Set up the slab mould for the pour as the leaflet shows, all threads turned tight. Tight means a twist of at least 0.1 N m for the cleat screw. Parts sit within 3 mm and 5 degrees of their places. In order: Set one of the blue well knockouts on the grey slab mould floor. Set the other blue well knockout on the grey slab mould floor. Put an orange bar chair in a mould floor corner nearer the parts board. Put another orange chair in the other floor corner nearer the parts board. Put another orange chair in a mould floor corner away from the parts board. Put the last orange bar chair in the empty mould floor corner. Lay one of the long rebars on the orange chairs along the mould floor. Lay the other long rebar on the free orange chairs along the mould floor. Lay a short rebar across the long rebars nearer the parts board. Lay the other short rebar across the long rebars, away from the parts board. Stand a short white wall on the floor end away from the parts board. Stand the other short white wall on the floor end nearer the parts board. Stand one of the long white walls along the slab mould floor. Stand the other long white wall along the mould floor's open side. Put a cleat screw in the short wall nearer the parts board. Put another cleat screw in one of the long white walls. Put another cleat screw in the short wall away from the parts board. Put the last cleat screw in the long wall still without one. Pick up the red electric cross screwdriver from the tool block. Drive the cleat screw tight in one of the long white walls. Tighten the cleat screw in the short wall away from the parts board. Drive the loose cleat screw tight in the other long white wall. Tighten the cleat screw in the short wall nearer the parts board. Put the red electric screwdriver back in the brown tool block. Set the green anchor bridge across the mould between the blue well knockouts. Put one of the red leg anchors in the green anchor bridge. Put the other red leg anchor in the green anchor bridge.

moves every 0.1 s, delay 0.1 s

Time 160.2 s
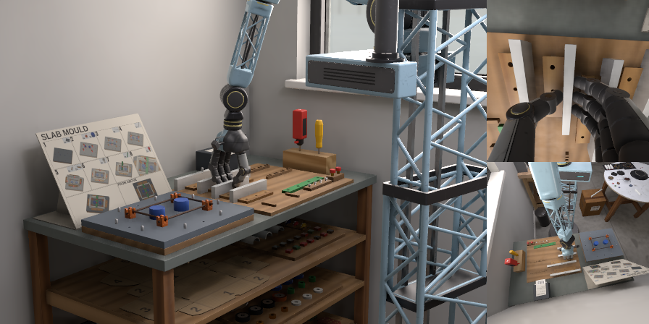C513 R490660856497600503421496562013t500480676i530517678m500517678r470517678e530482848

Rt500523489i500489495m500489495r500489495
Rt500527486i500486494m500486494r500486494
R501499500
R501492500t500525488m500485495
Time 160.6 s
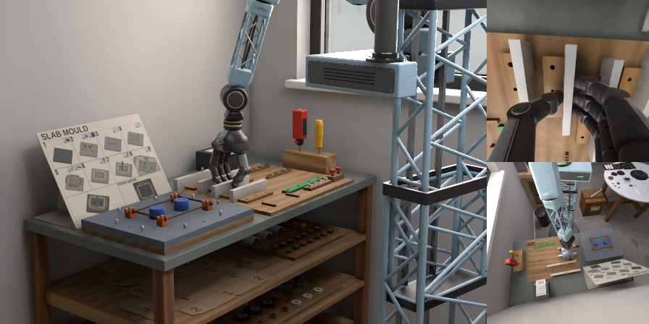C513 R490660856497600503421496562010t500483675i530516677m500516677r470516677e530482848

R500483500
R499478500e511482501
R500478500e512483501
R500486499e508489501
